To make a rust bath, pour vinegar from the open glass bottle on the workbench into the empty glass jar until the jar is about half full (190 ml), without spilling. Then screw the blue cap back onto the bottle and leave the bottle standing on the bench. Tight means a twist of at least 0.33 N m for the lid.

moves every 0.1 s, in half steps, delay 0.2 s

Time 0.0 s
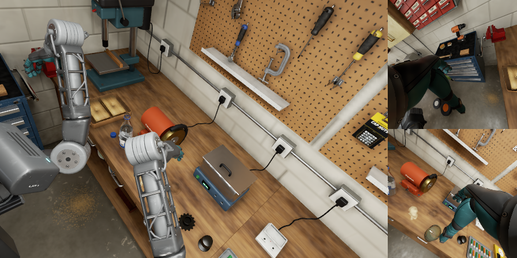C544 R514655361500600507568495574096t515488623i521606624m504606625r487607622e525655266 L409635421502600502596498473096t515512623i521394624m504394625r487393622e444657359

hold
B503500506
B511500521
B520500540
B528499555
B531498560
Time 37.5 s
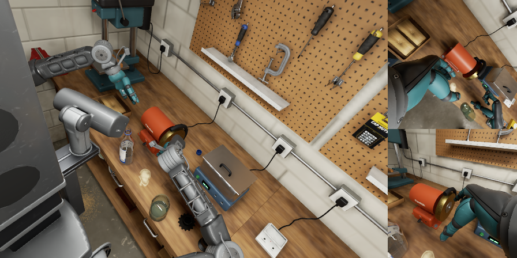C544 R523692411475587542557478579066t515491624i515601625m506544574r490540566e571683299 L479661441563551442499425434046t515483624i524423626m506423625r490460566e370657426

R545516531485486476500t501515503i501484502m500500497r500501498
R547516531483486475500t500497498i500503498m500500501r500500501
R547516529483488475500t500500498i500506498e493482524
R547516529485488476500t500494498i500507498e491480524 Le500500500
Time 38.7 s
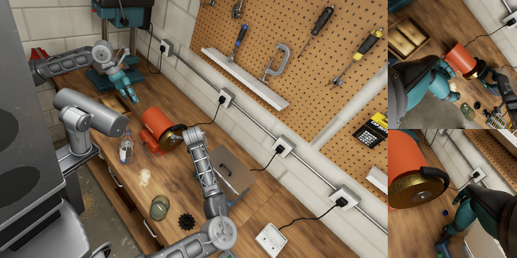C544 R553703428516599506523490597043t515507624i516586625m506544574r490541566e566676315 L479661441563551442499425434046t515483624i524423626m506423625r490460566e370657426

R546578561490490484500t500510500i500490500m500500499r500500499e466518553
R542578561490492486500t500503500i500497500m500500501r500499500e458520555
R536570555492492486500t500508499i500491499m500500499r500500499e456520555
R527554543494494488500t500499500i500502500m500500501r500500501e463514541
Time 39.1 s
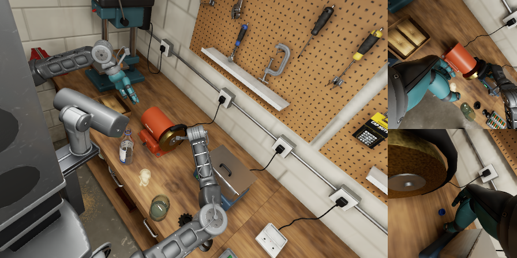C544 R564718440528596498514498599030t515515624i516577625m506544574r490540566e558679327 L479661441563551442499425434046t515483624i524423626m506423625r490460566e370657426

R519538529496496492500e471510531
R510518514
Rt500499500
R500502500
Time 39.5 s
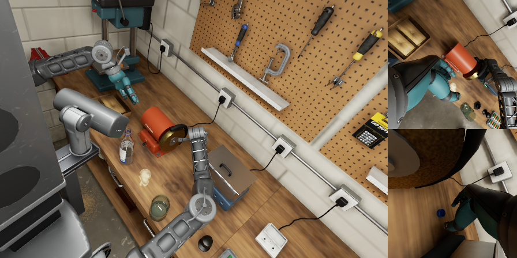C544 R569726446534594495511501599031t515515624i515579625m506544575r490540566e552681334 L479661441563551442499425434046t515483624i524423626m506423625r490460566e370657426

hold
hold
hold
hold
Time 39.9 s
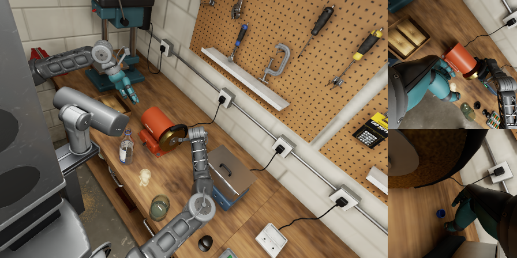C544 R569726447534594496511500599032t515514624i515579625m506544575r490540566e551682334 L479661441563551442499425434046t515483624i524423626m506423625r490460566e369656426

hold
R498498500
hold
hold
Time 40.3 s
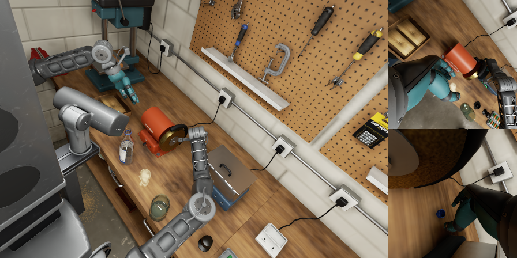C544 R569726447534594496511500599032t515514624i515579625m506544575r490540566e552682334 L479661441563551442499425434046t515483624i524423626m506423625r490460566e369656426

hold
R504510504
R510524508
R518542517
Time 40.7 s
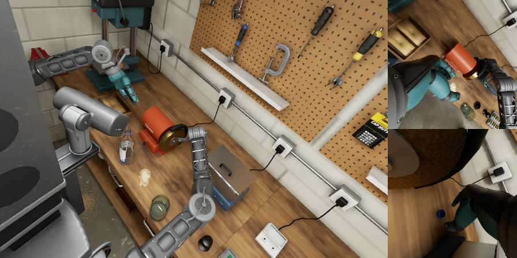C544 R569726447534594496511500599032t515514624i515579625m506544575r490540566e552682334 L479661441563551442499425434046t515483624i524423626m506423625r490460566e369656426

R521554523
R519556523t500501500
R516552516i500499500
R510540510t500506500i500495500m500500499r500500499
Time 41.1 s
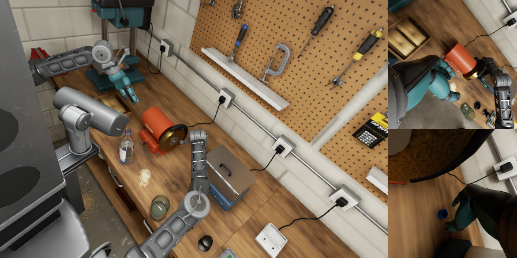C544 R572735450534594496511501599032t515514624i515579625m506544575r490540566e548685338 L479661441563551442499425434046t515483624i524423626m506423625r490460566e369656426

R506534506t500501500i499500500
R504522502t500505500i500496500
R502516502t500499500i500501500
hold
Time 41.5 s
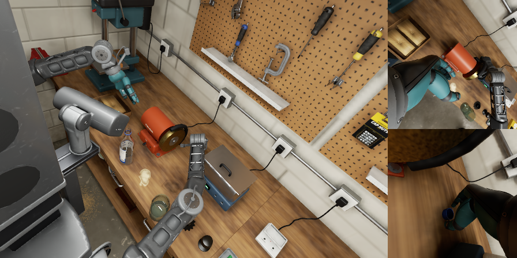C544 R574743452534594496511501599028t515517624i515577625m506544574r490540566e543689341 L479661441563551442499425434046t515483624i524423626m506423625r490460566e369656426

Rr500500501
hold
Rt500505500i500495500
hold
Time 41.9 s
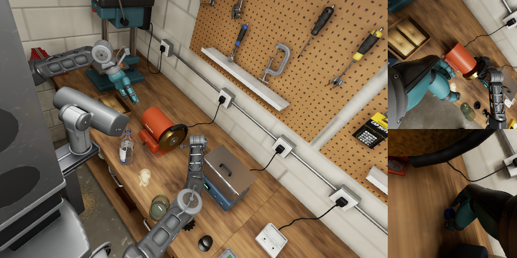C544 R574744452534594496511500599028t515517624i515577625m506544574r490540566e542690342 L479661441563551442499425434046t515483624i524423626m506423625r490460566e369656426

Rt500505500i500495500
Rt500504500i500495500
Rt500504500i500495500
Rt500504500i500495500
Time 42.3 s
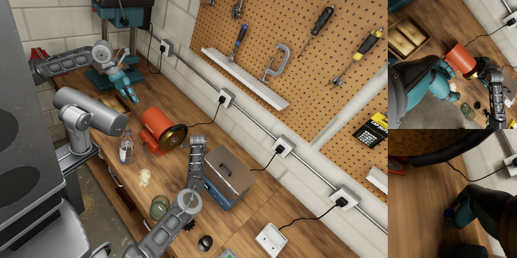C544 R574744452534594496511500599020t515522624i515572625m506543574r490540566e542690342 L479661441563551442499425434046t515483624i524423626m506423625r490460566e369656426

Rt500504500i500495500
Rt500502499i500497499
Rt500506498i500493498m500500499r500500498
Rt500511497i501489497m500500497r500500497
